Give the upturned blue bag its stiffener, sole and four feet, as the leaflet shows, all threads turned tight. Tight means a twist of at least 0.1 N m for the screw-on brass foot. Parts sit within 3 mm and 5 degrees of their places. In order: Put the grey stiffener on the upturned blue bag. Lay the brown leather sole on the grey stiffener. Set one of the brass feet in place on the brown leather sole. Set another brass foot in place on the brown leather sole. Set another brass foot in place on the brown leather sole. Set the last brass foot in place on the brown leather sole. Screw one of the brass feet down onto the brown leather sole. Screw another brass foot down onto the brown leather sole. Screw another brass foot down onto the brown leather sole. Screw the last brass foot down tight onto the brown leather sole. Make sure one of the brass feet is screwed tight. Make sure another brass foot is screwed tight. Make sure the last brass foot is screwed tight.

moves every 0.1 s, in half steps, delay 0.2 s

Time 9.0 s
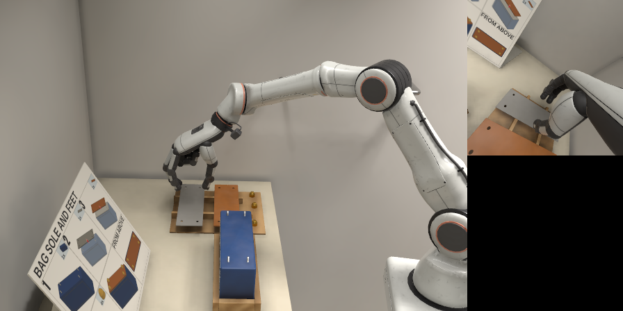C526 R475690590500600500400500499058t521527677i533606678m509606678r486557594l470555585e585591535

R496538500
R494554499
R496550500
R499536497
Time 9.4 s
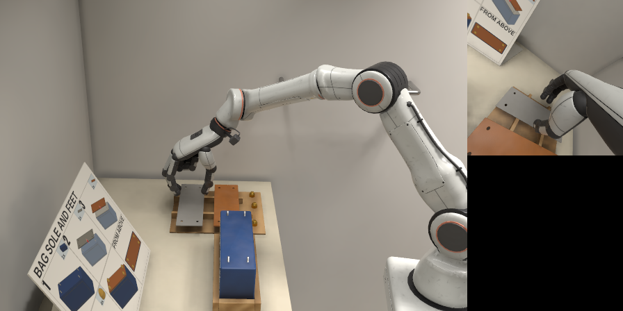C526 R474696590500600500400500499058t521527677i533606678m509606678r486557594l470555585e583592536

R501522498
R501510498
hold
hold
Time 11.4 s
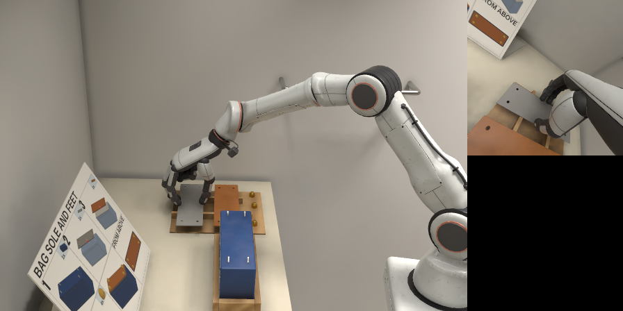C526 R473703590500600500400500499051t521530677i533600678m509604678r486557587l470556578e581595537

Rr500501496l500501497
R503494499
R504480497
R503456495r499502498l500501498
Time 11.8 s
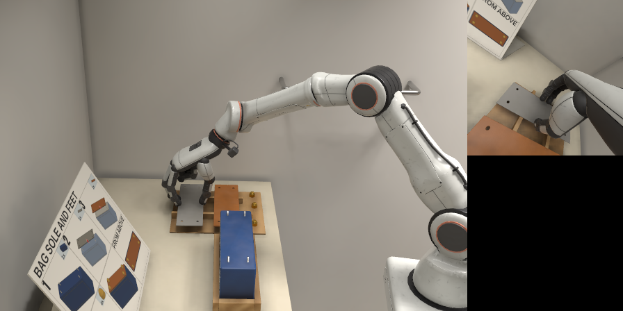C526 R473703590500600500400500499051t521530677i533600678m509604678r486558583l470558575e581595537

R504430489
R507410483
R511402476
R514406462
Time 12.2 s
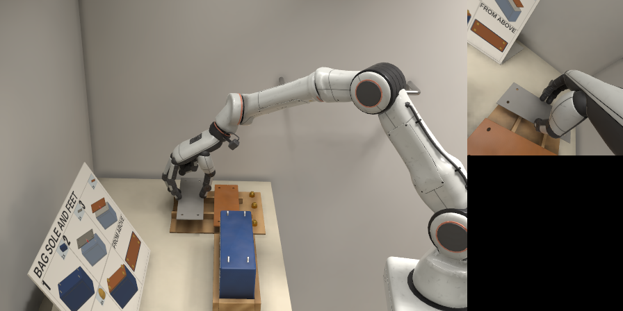C526 R474697589500600500400500499051t521530677i533600678m509604678r486559581l469559573e583592535

R521416445
R527438428
R533466413
R536490403
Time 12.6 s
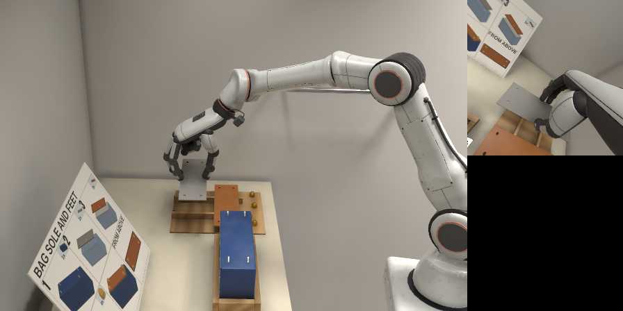C526 R477675581499600500400499499051t521530677i533600678m509604678r486560580l469559572e591584527

R534502402
R535504400
R538504400
R538502404
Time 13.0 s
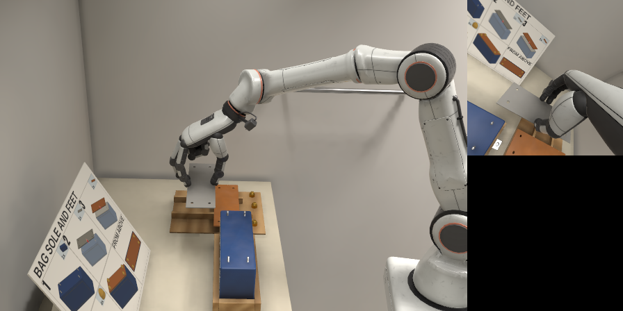C526 R483671561499600501400499499051t521530677i533600678m509604678r486560580l469559572e601576516

R535504405
R531504416
R526502434
R516500459
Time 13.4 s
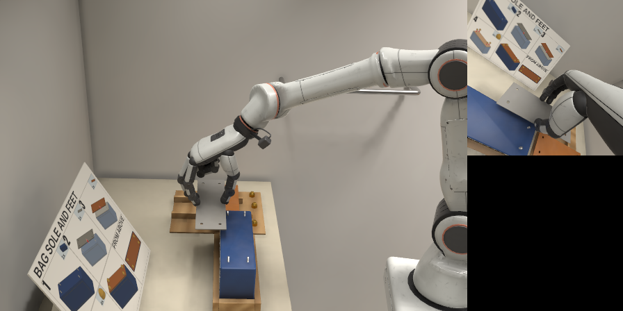C526 R490672542500600501400500499051t521530677i533600678m509604678r486560580l469559572e612571506

R509500475
R505500487
R503498495
hold
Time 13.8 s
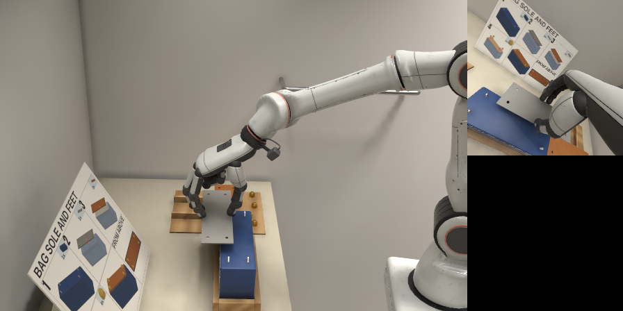C526 R494673529500600501400500499051t521530677i533600678m509604678r486560580l469559572e618570503

hold
hold
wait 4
R503500502
hold
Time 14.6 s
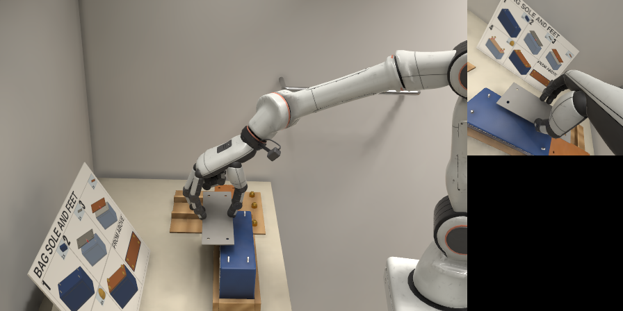C526 R494673528500600500400500499051t521530677i533600678m509604678r486560580l469559572e618570503

hold
hold
R518500485
R536500468500502500500
R547500457
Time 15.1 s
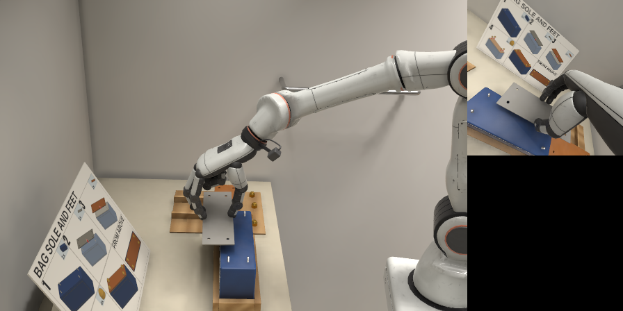C526 R494673529500600500400500499051t521530677i533600678m509604678r486560580l469559572e618570503

R547502457500502500500
R539508462500502500500
R529512473
R515512485
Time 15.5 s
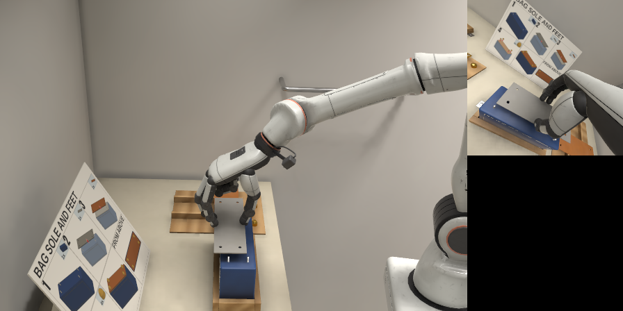C526 R503674520500600500400500501051t521530677i533600678m509604678r486560580l469559572e628569499

hold
R500502500
R502500501
R503502502
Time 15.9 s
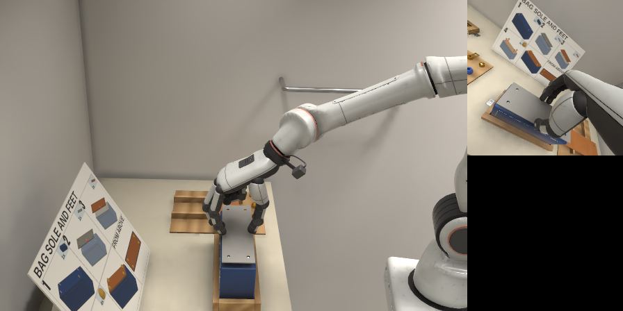C526 R506676516500600501400500501051t521530677i533600678m509604678r486560580l469559572e631569498

hold
hold
R501500503
R501502503
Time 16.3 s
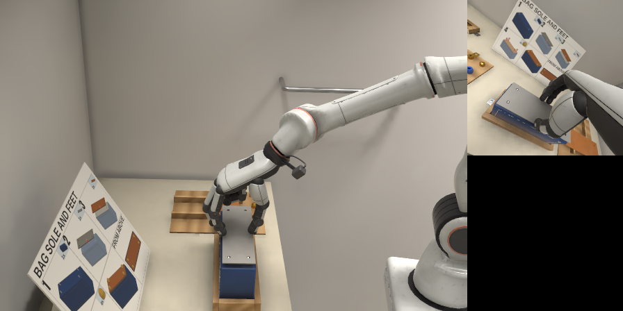C526 R507677517500600500400500501051t521530677i533600678m509604678r486560580l469559572e631569498

R500502500
R501500498
hold
hold
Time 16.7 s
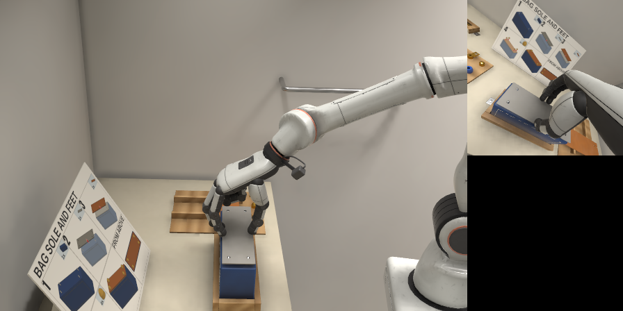C526 R507677517500600500400500501051t521530677i533600678m509604678r486560580l469559572e631569498

R502504501
R502508501
R500510500
R500510500
hold
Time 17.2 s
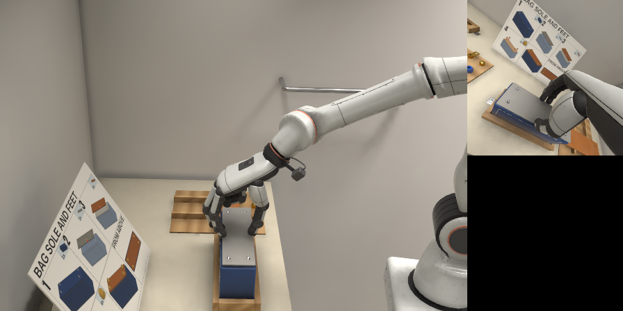C526 R507678517500600500400500501051t521530677i533600678m509604678r486560580l469559572e630569498

hold
R502500501
hold
hold
hold
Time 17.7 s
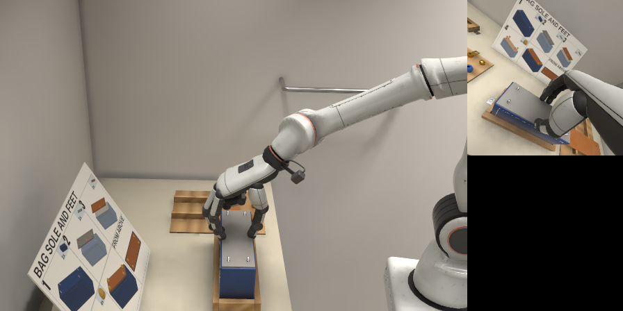C526 R507680517500600500400500501051t521530677i533600678m509604678r486560580l469559572e630569499

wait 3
Rt502514498i500496499m500492498r500501500l500500501
Rt501507499i500500499m500496499r500498503l501498505
R502498501t501500500i500504500m500501500r500498509l501497510
R502496501t501497500i500506500m500502500r500497512l501498507
R502486501t501496500l500499504
R501474507t500496500r500499506l500500502
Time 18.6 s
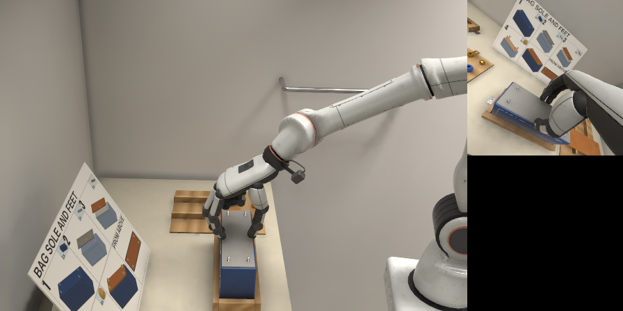C526 R507680517500600500400500501052t521530677i533602678m509605678r486558586l469556579e630569499

R497464530l500500502
R496464557t499500500l501500502
R493476581t500501500l501500502
R492492596
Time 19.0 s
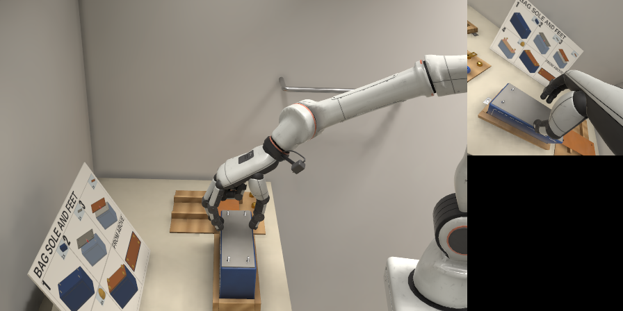C526 R506674521500600500400500501058t521526677i533606678m509606678r486557594l469556582e631569498

R491500603l501499502
R491500603
R491500603
R491500603502498501500
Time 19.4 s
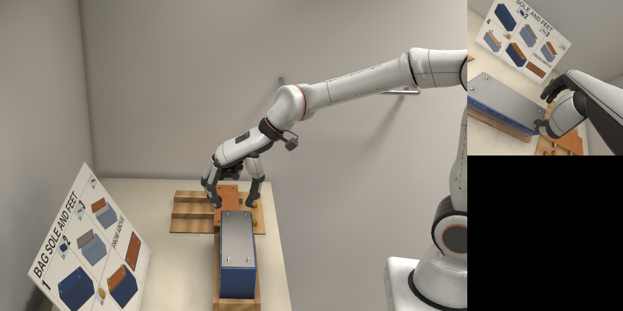C526 R504672541500600499400500501058t521527677i533606678m509606678r486557594l470556584e624569501

R492498601
R491498603
R491506598501500498500
R491518594
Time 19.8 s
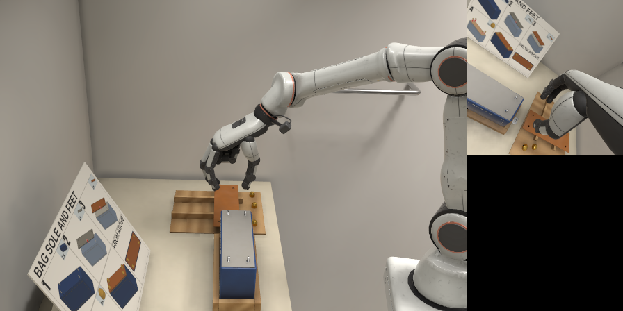C526 R502672564499600499400499499058t521527677i533606678m509606678r486557594l470555585e614571510

R493546578
R495572559502500501500
R497584542
R498580533
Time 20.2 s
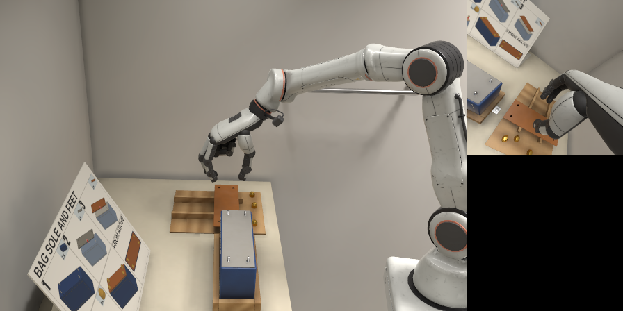C526 R501677581501600499400501499058t521527677i533606678m509606678r486557594l470555585e605576522

R499562522
R501544514
R502520505
R501504498
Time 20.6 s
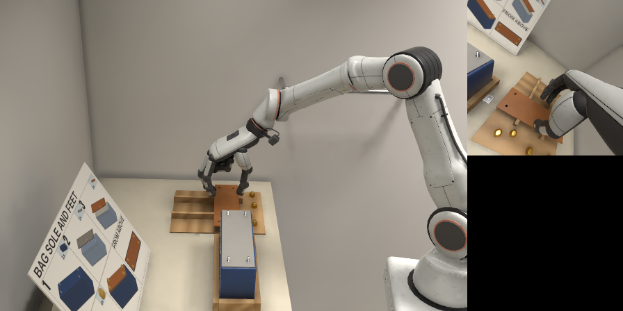C526 R500695590501600499400501499058t521527677i533606678m509606678r486557594l470555585e598582531

hold
R501498498502500501500
hold
hold
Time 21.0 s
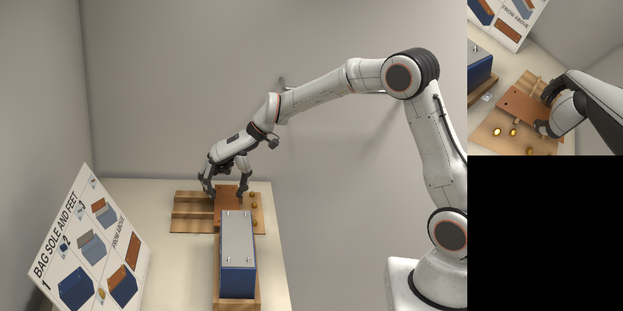C526 R500696590500600500400500499058t521527677i533606678m509606678r486557594l470555585e597583532

hold
hold
hold
R502496497
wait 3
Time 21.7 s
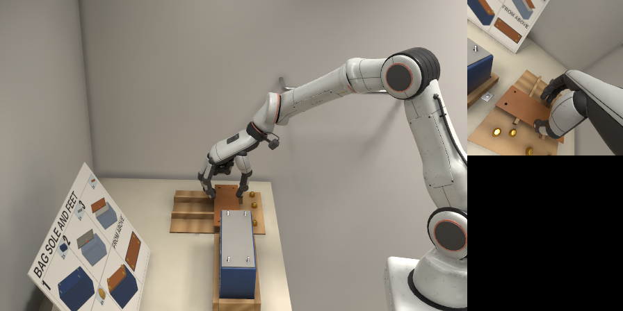C526 R500696590500600500400500499058t521527677i533606678m509606678r486557594l470555585e597582532

R499514497
R500530496
R500532496
R501520498
R501510498
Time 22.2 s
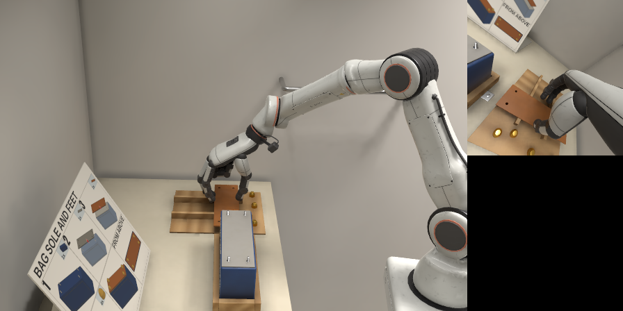C526 R500700590500600500400500499058t521527677i533606678m509606678r486557594l470555585e596583532

hold
Rt500499500
hold
hold
Rt500505500i500495500m500494500
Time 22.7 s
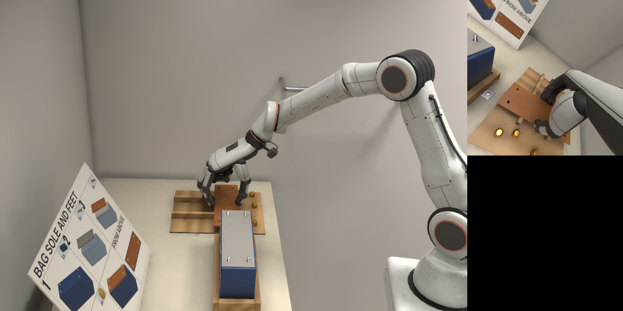C526 R500703590500600500400500499058t521527676i533606678m509606678r486557594l470555585e595584533

Rt500511500i500490500m500488500
Rt500511500i500489500m500488500
Rt500501500i500498500m500499499
Rt501507499m500497498r500501498l500501499
Rt501513497i499499499m500495497r500500496l500500496
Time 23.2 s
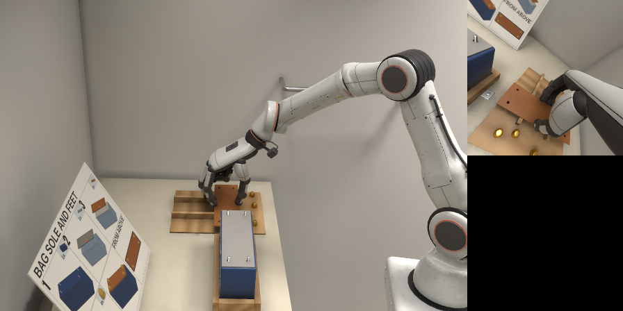C526 R499702590500600500400500499051t521528678i534598678m509601680r486557594l470555585e595584533

Rt501516497i499496499m499492498r500500496l501500496
Rr500500496l501501496
Ri500496499r500500496l501501496
Rr500500496
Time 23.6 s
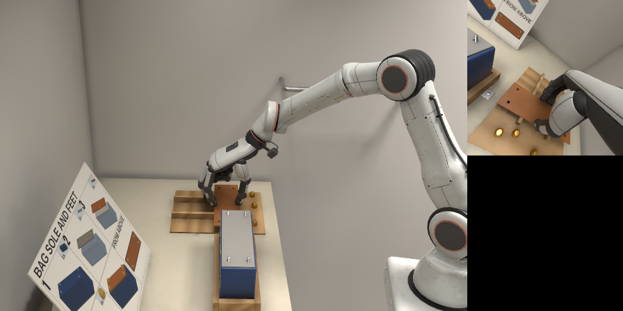C526 R500703590500600500400500499051t521529677i533599678m509603678r486556591l470555581e595584533

Rr500501496l500501497
Rm500492497r500501496l500501497
hold
Rr500501496l500501497
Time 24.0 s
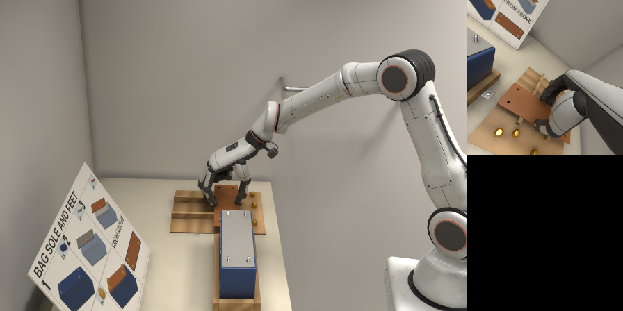C526 R500703590500600500400500499051t521529677i533599678m509603678r486557586l470557577e595584533

R501492498
R501478498
R503450495r499502498l500501498
R504422489
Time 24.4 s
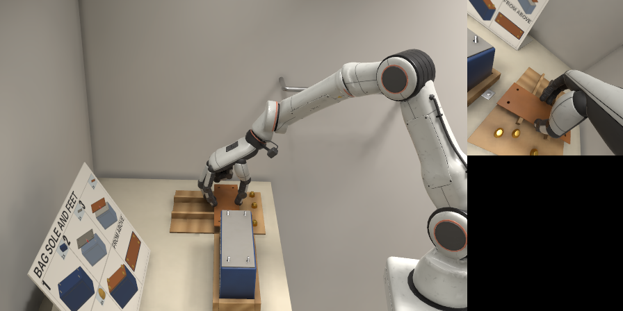C526 R500702590500600500400500499051t520529677i533599678m509603678r486558582l469558574e595584533

R505404480
R505396471r499502499
R508402454
R509418431
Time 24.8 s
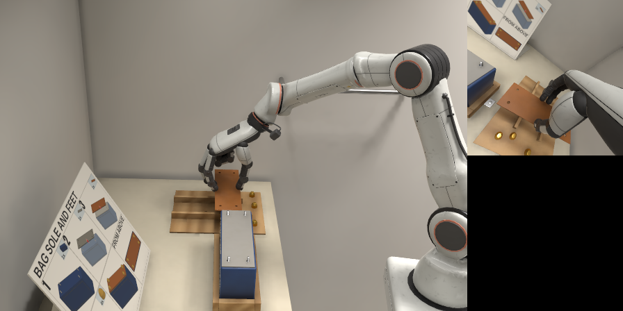C526 R500685587500600500400500499051t520529677i533599678m509603678r486560580l469559572e600579527

R510446412
R513476399
R512496392
R512504388
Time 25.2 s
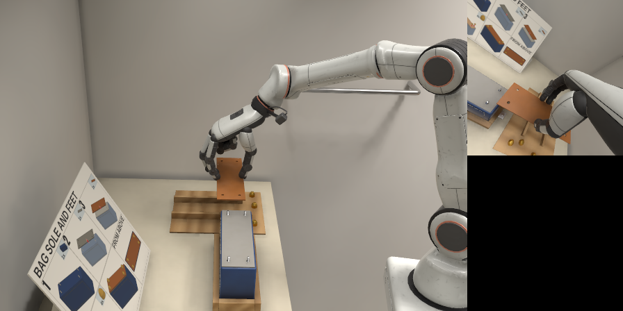C526 R501670571500600501400500499051t520529677i533599678m509603678r485561580l469559572e610573516

R512504392
R514504393
R512504401
R511502419
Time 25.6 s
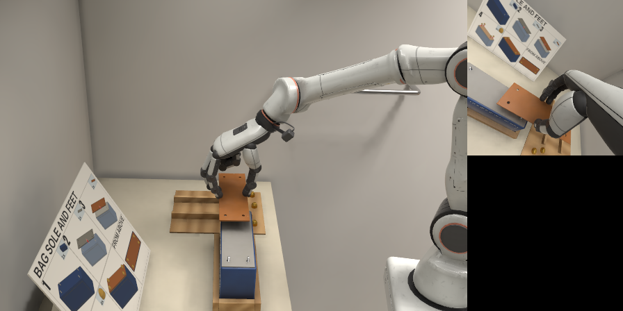C526 R504671547500600501400500499051t520529677i533599678m509603678r485561580l469559572e619570505

R508502445
R504500468
R502500485
R501498494
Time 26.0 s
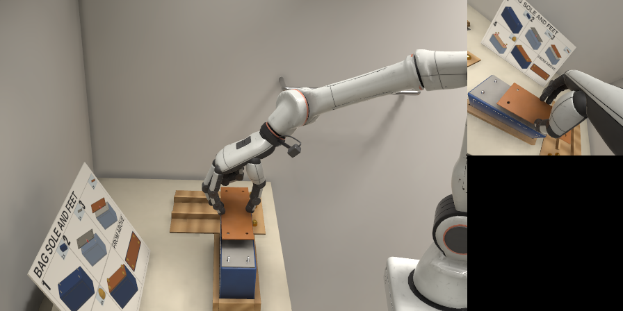C526 R505672532500600501400500499051t520529677i533599678m509603678r485561580l469559572e627569500

R501498498497500501500
hold
R502500501
hold
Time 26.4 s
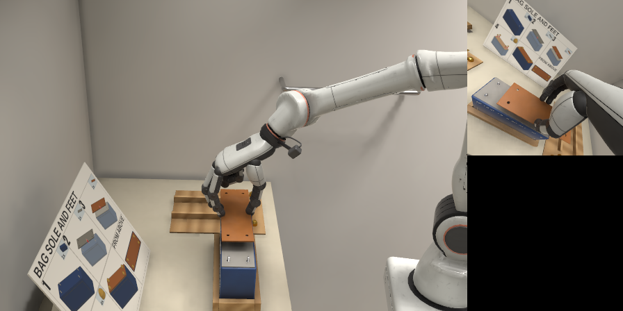C526 R505672530500600500400500499051t520529677i533599678m509603678r485561580l469559572e627569500

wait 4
R502498501
hold
hold
R504502481
R505504462
R506504448502502501500
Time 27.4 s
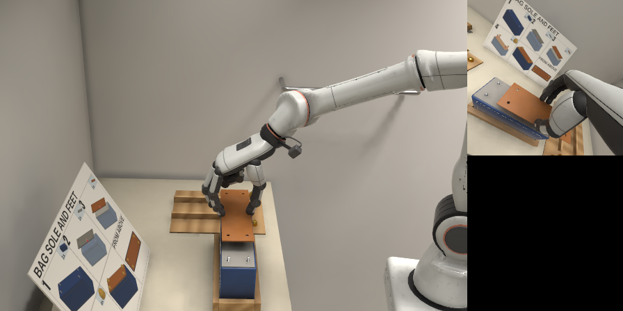C526 R505672530500600500400500499051t520529677i533599678m509603678r485561580l469559572e627569500

R504504447
R504508456
R503514470498500499500
R502510485
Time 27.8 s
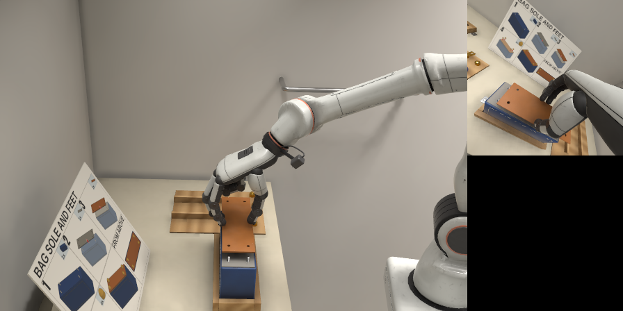C526 R506674521500600501400500500051t520529677i533599678m509603678r485561580l469559572e631569498

R500506496
R501502498
R503502499
hold
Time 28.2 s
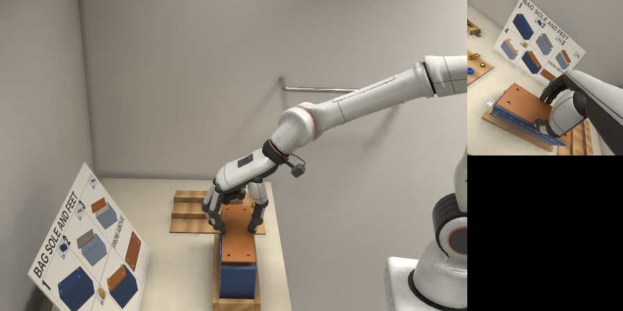C526 R506676516500600500400500500051t520529677i533599678m509603678r485561580l469559572e631569498

R503500502
R503500504
R501502503
hold
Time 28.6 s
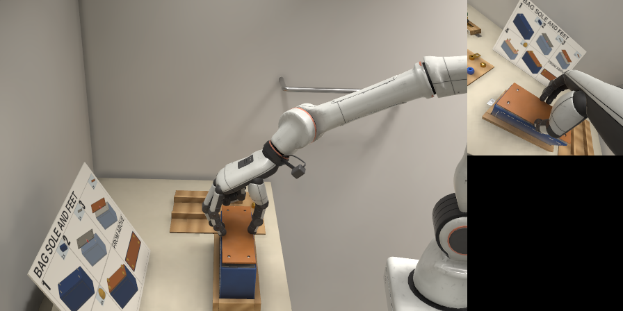C526 R506676516500600500400500500051t520529677i533599678m509603678r485561580l469559572e631569498

R500500500
hold
hold
R503506499
R503512499
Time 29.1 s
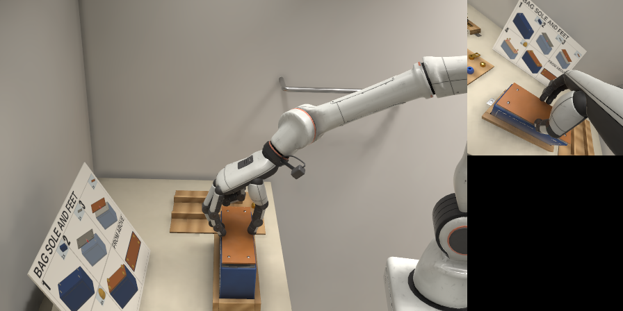C526 R506677516500600500400500500051t520529677i533599678m509603678r485561580l469559572e630569498

hold
hold
R500500500
hold
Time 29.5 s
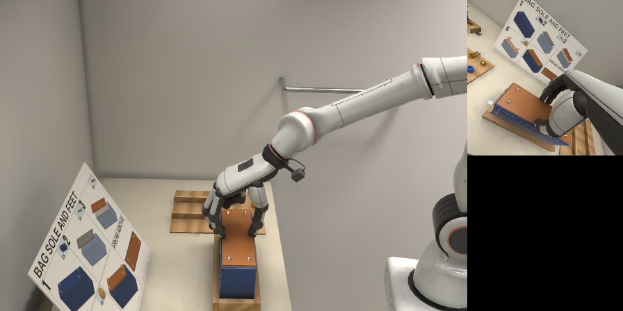C526 R506679516500600500400500500051t520529677i533599678m509603678r485561580l469559572e630569499

hold
Rt502511498i500499500m500494499r500499502l501499502
R502498501t502504499i500503500m500499499r500499505l501498504
Rt501498500i500506501m500503500r501495510l501497510
R500496500t501497500i500506500r500497511l501498506
R499486502t500496500m500502500
R498474508t500498500r500501505l500500502
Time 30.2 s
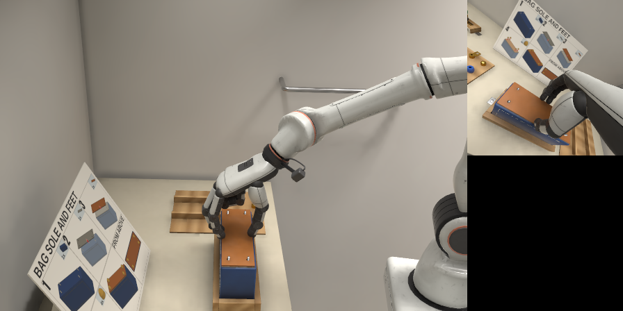C526 R506679516500600500400500500052t521530676i533602678m509604678r486559585l469557577e630569499

R492462527
R483458548l500500502
R474470568500498500500l501500502
R470484577
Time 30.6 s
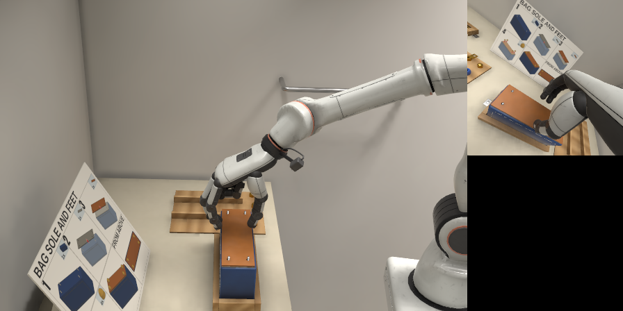C526 R505672520500600500400500500058t521526677i534606678m509606678r486557594l469556582e630569498

R474494566
R484494546l500499501
R493496521
R499498506
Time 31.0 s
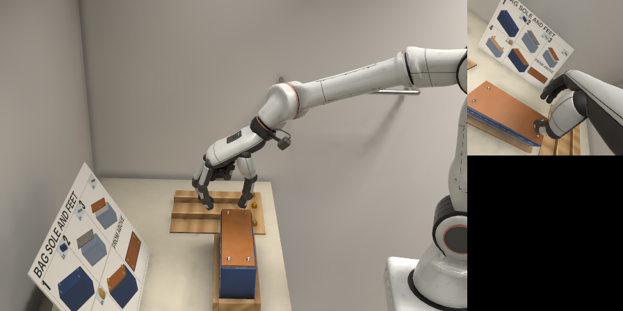C526 R499669534500600499400500499059t521526677i534606678m509606678r486557594l470556584e622570502

hold
hold
R502498501
hold
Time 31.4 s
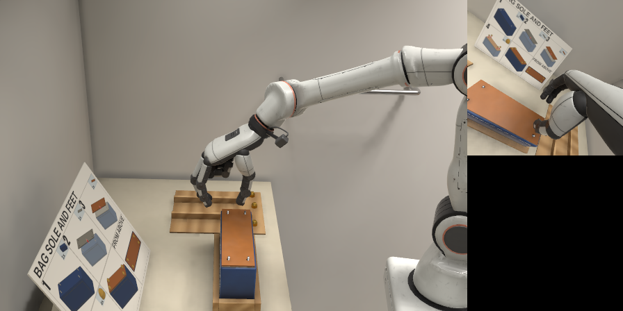C526 R498669536500600500400500499059t521526677i534606678m509606678r486557594l469555584e621570503

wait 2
Rt500499500i500502501m500499499
Rt500490502i498513503m499485492
Rt500475502i494525502m498468471
Rt500467500i491534499m499459445
Rt501473498i492524497m500472439
Rt500480497i493517496m501488463
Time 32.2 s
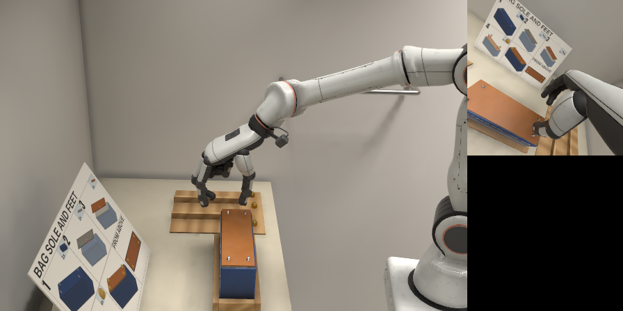C526 R498669536500600500400500499067t521516678i532619681m508590668r486557594l469555584e621570503

Rm501499484
Rm501500494
Rt500498500
hold
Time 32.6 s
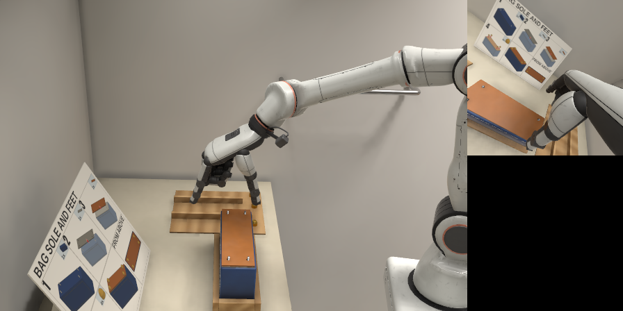C526 R498669536500600500400500499095t521486675i522644678m508562610r486557594l469555584e621570503

hold
hold
R511498518t500510501i500495501
R523498540t500515501i500489501
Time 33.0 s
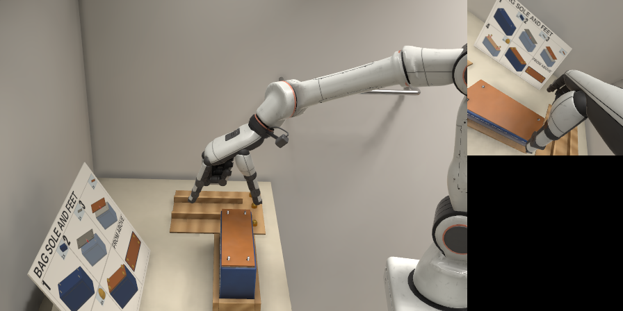C526 R498669536500600500400500499099t521484675i521646677m509562605r486557594l469555584e621570503

R536498566t500515501i500488501
R544500582t500513500i500492499
R548500591t500513500i500492499
R548500594501500498500t500514500i500490499
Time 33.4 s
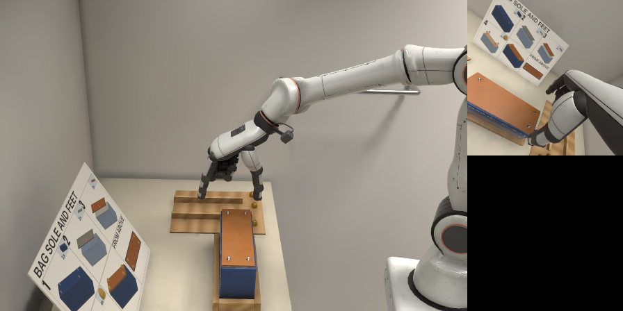C526 R503669544500600500400500499079t521498676i521635679m509562605r486557594l469555584e622570503

R550506595t500513500i500489500
R547520588t500511499i500487500
R538550572t500510495i500487495
R526578551t500510488i500488490
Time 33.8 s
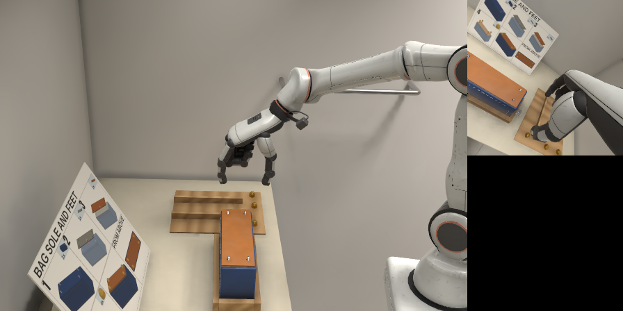C526 R512669562499600500400499499060t521512676i521625678m509562605r486557594l469555584e621570507

R516598532t501509483i501488481
R512602520t501504489i502489484
R508602511t501504490i502490489
R506590506t502508494i502490496
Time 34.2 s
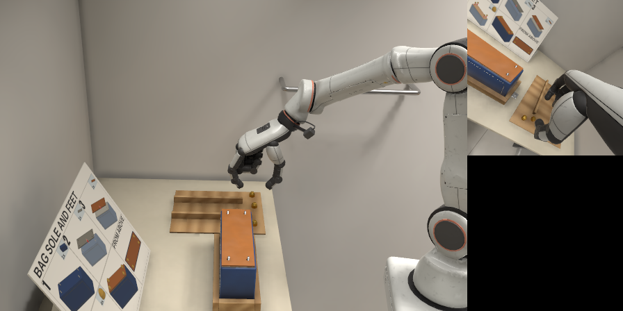C526 R520684576500600499400500499035t522528665i522606667m509562605r486557594l469555584e615572515

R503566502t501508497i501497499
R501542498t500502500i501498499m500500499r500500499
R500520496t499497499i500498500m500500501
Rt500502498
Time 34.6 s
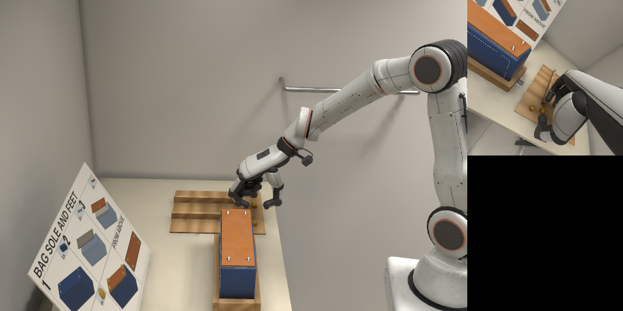C526 R521703579500600500400500499021t524535655i524594656m509562605r486557594l469555584e608576523

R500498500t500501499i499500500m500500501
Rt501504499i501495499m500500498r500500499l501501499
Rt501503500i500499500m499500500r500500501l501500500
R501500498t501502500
